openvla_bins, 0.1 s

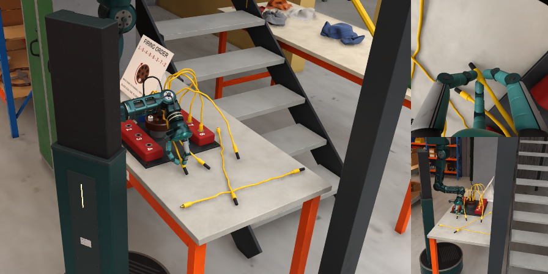R -90 92 1927, 9 95 28, -53 -19 83, 12, tips 0 -13 150, 14 8 151, -12 7 150. Base. Camera 1952, 6 -87 -50

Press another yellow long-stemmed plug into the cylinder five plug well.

128 128 128 128 128 128 0 128 125 130 135 131 132 121 132 133 128 128 128
